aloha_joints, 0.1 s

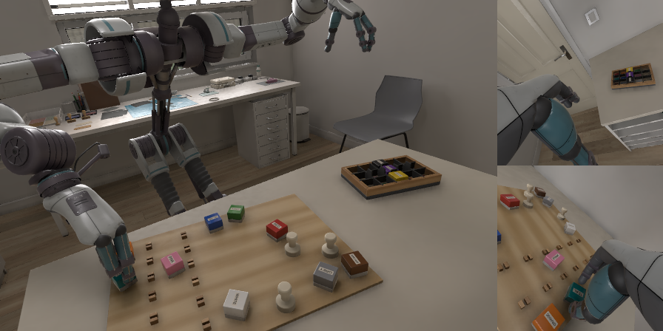R joints 123 91 -109 119 59 -45 39, 618 -489 46, 3 0 -100, 100 4 3, 23, tips 21 27 154, 22 88 155, 8 54 93. L joints 85 89 -30 127 82 -82 39, 564 423 323, 0 0 -100, -100 0 0, 119, tips 22 14 152, 30 -130 154, 6 -130 154. Torso joints 421. Camera 1090 -558 425, -67 59 -44, 70 71 -10
[1.476, 1.546, -0.528, 2.225, 1.431, -1.430, 0.675, 1.00, 0.022, 0.014, 0.152, 0.030, -0.130, 0.154, 0.006, -0.130, 0.154, 2.151, 1.590, -1.898, 2.079, 1.032, -0.779, 0.678, 0.19, 0.021, 0.027, 0.154, 0.022, 0.088, 0.155, 0.008, 0.054, 0.093, 0.421]

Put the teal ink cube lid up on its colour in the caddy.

[1.475, 1.547, -0.529, 2.225, 1.432, -1.429, 0.675, 1.00, 0.022, 0.014, 0.152, 0.030, -0.130, 0.154, 0.006, -0.130, 0.154, 2.136, 1.586, -1.905, 2.076, 1.007, -0.759, 0.697, 0.13, 0.021, 0.032, 0.154, 0.023, 0.081, 0.155, 0.008, 0.054, 0.093, 0.421]
